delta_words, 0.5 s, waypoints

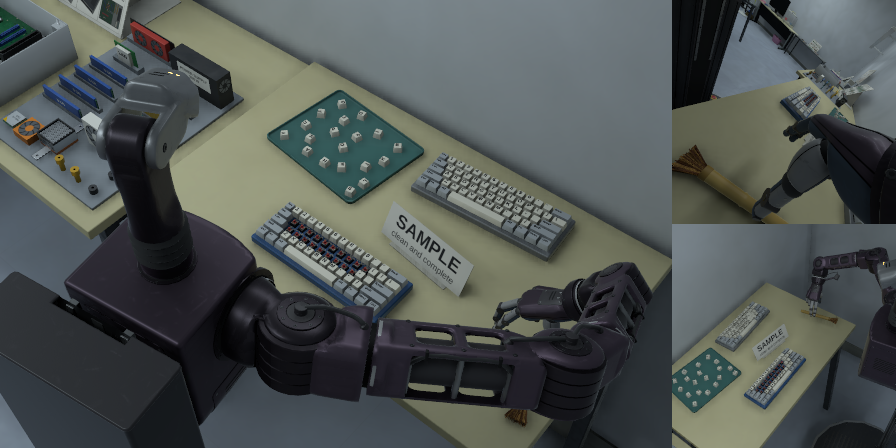R 273 1174 751, -9 100 -3, -88 -6 48, 81, tips 13 -11 103, 20 89 104, 6 90 105, -9 33 56, -18 33 50. Base. Camera 1260, -2 76 65, 100 2 0

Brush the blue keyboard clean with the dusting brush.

R right 25 up 5 near 21 tipaway 4 tipright 1t500500500r500500500l500500500 B500500500
